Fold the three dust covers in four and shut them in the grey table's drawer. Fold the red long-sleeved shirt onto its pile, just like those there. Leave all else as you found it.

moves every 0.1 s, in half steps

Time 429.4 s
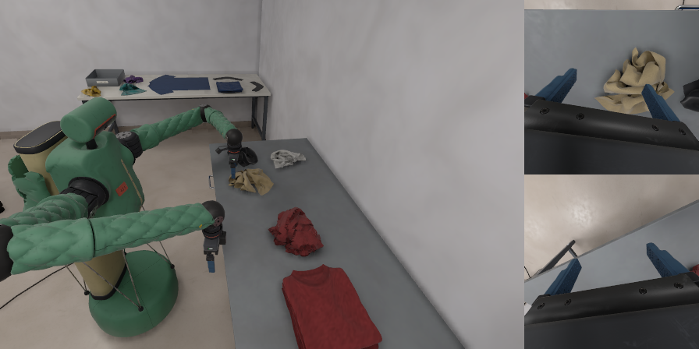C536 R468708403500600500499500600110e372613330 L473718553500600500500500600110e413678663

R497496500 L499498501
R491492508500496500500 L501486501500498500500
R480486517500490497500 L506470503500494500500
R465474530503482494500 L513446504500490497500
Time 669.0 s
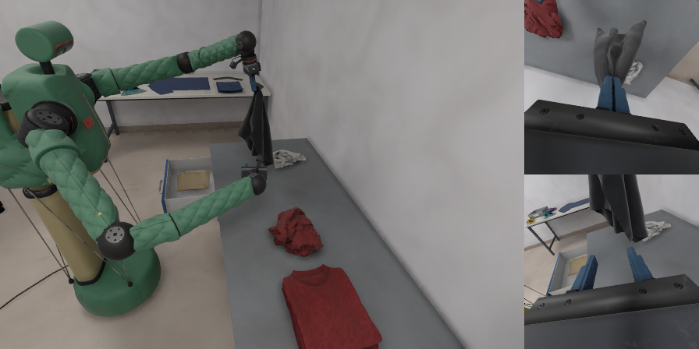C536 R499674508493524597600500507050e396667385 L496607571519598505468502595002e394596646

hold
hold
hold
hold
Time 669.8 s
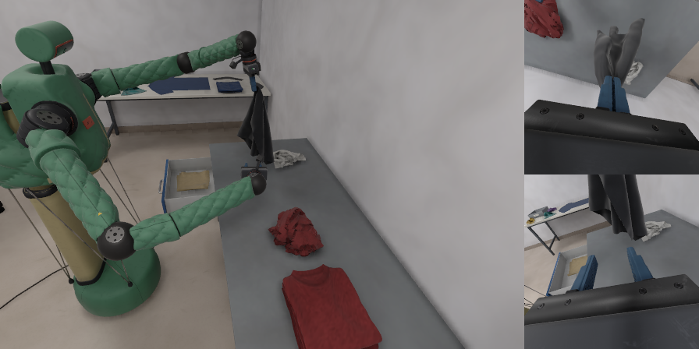C536 R499674508493524597600500507050e396667385 L496607571519598505468502595002e394596646

hold
hold
hold
hold
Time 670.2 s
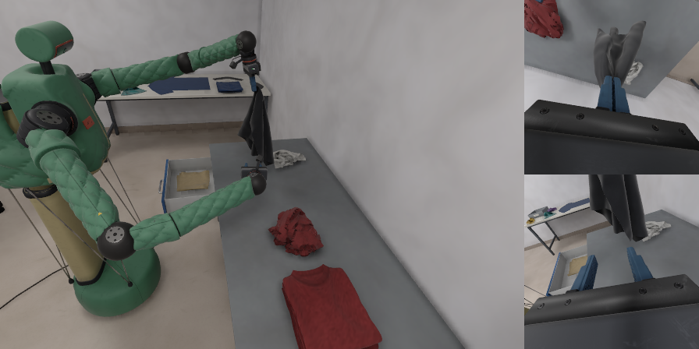C536 R499674508493524597600500507050e396667385 L496607571519598505468502595002e394596646

hold
hold
hold
hold
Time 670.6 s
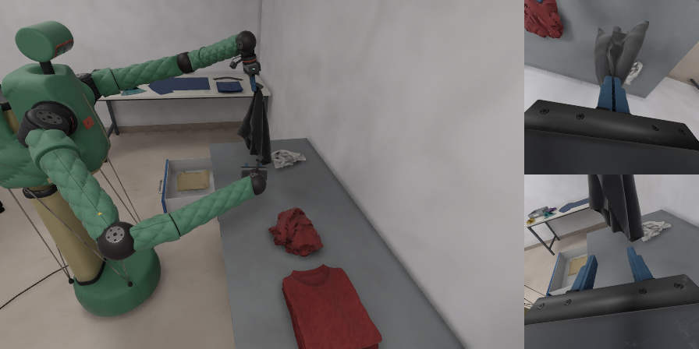C536 R499674508493524597600500507050e396667385 L496607571519598505468502595002e394596646

hold
hold
hold
hold
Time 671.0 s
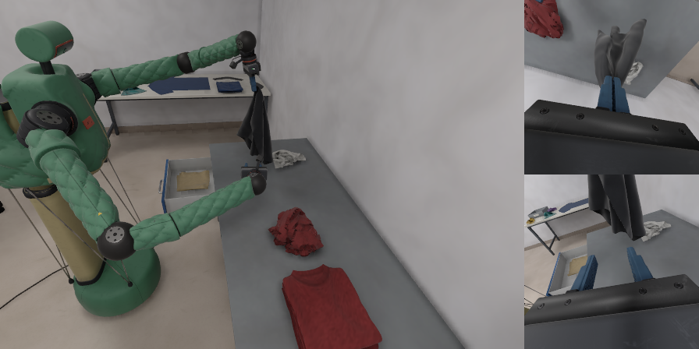C536 R499674508493524597600500507050e396667385 L496607571519598505468502595002e394596646

hold
hold
hold
hold
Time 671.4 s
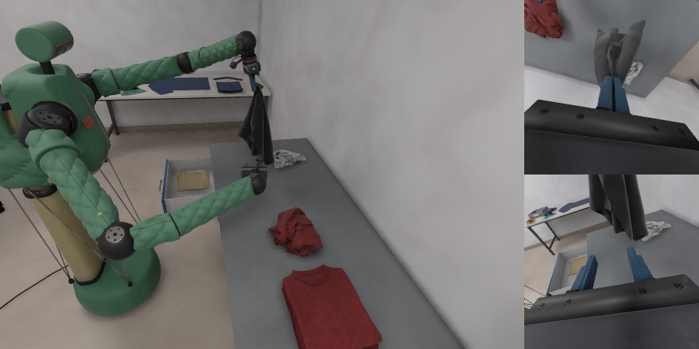C536 R499674508493524597600500507050e396667385 L496607571519598505468502595002e394596646

R495494517503502500497
R494494537
R489492560507504501500
R490490574510504501494
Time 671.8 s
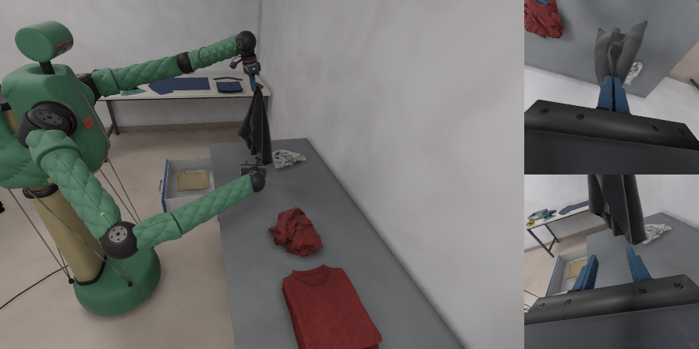C536 R498673514494522597600500506047e397669388 L496607571519598505468502595002e394596647

R488492583511506499500
R488492583511506499496
R487490580511506499500e521532551
R487488580511506499496e524528554
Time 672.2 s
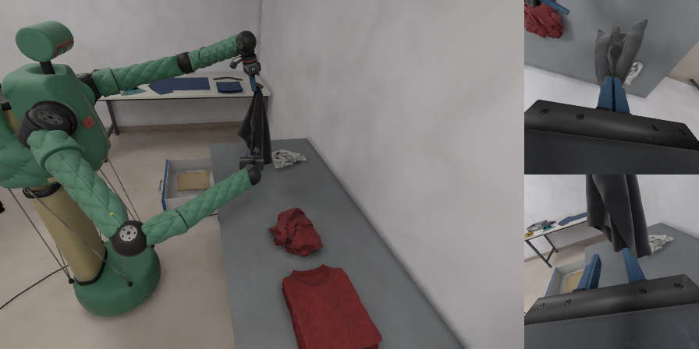C536 R497673531498514599600500502037e400675395 L496607571519598504468502595002e394596646

R489488581511506499500e524530557
R487492580510506501500
R490492566508504500500
R491492549507504501500
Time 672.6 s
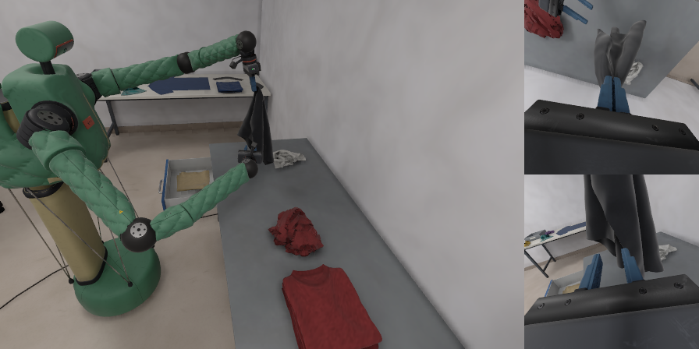C536 R495671546501507600600500499033e403680403 L496607571519598504468502595002e394596646

R496494526
hold
hold
hold
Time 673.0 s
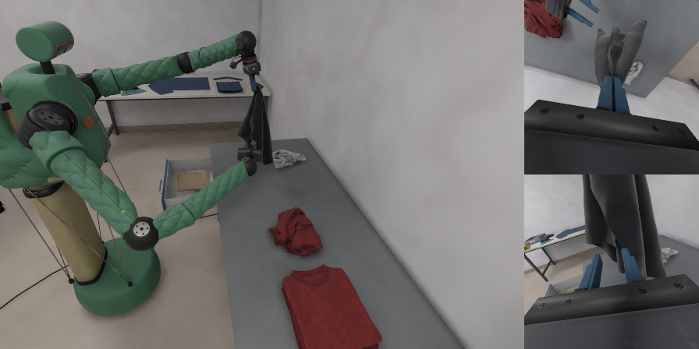C536 R495671549502505600600500498033e404681405 L496607571519598505468502595002e394596646

R496498502
R500502500500498500503
R507514495500496500500
R515528486500490500508
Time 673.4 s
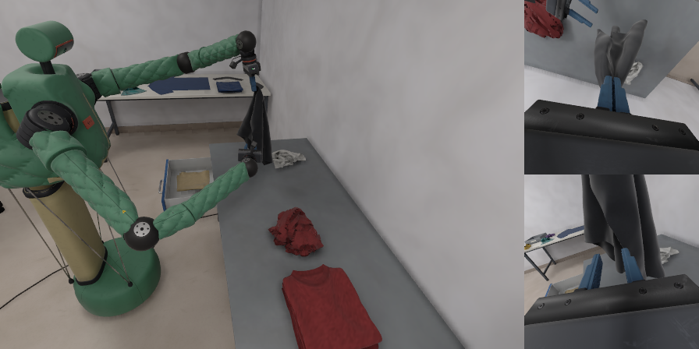C536 R495672549501505600600501499036e404682406 L496607571519598505468502595002e394596646

R526544477499486499500
R535554475500484497505
R537560482500484500500e523518564
R537562495500488500500e525514568
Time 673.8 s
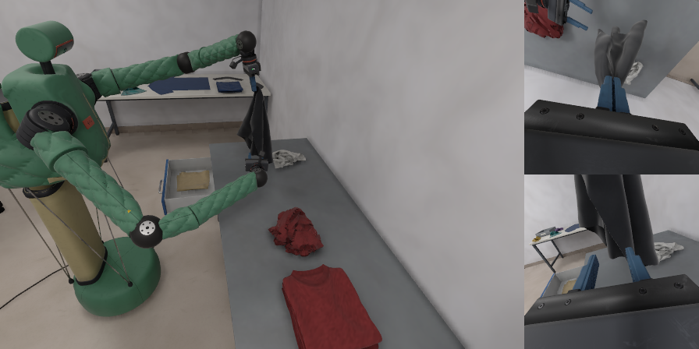C536 R502683544490505599600500510046e406686413 L496607571519598505468502595002e394596646

R539562508e527514572
R534556517
R528546517
R519528512
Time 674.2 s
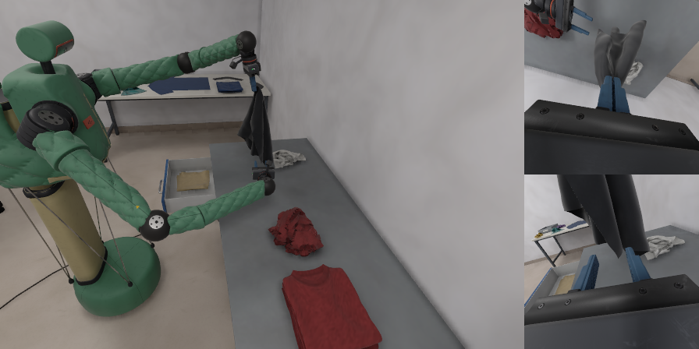C536 R510696546488505599599500512046e409689423 L496607571519598504468502595002e394596646

R509512505
R500500503
hold
hold
hold
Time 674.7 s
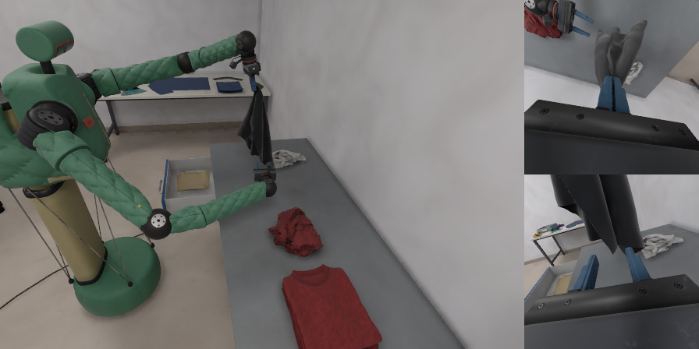C536 R511698546488505599599500512046e409689425 L496607571519598505468502595002e394596646

R496498507500506500500
R495498512500514500497
R491498516500526500500
R490496518500532500500
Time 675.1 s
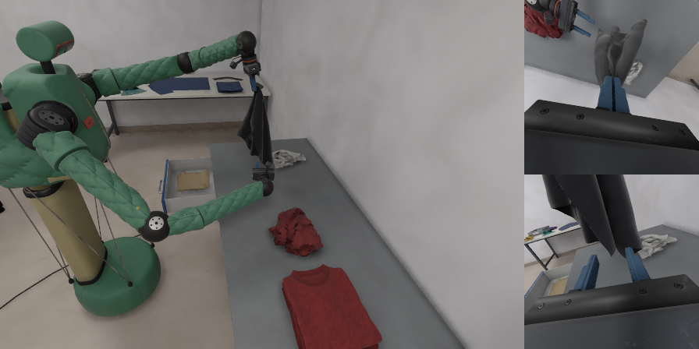C536 R511698549497505600600500503043e406691422 L496607571519598504468502595002e394596646

R490498520500536500500
R493498526500534500500
R496500537500522500500e499512516
R501498544501510499500e513506536
